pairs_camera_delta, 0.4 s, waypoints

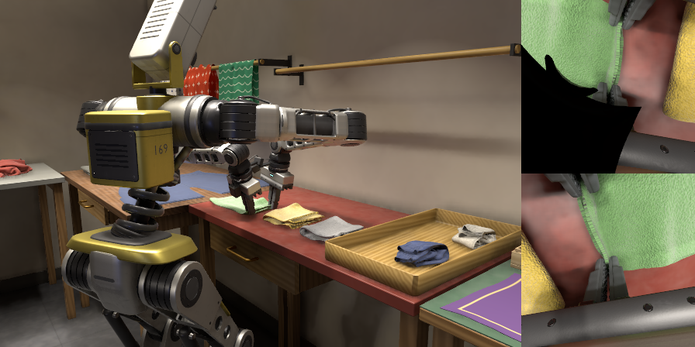R 40 102 1379, -13 94 33, -61 -33 72, 5. L -33 113 1318, 18 83 53, 61 33 -72, 6. Base. Camera 1130, -2 -98 -18

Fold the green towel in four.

R: position x=+0 y=+1 z=+0 rotation rx=+0.2 ry=-0.2 rz=+0.3 grip=+3 | L: position x=+0 y=+0 z=+0 grip=-1 | base forward=+0 left=+0 turn_left=+0.0
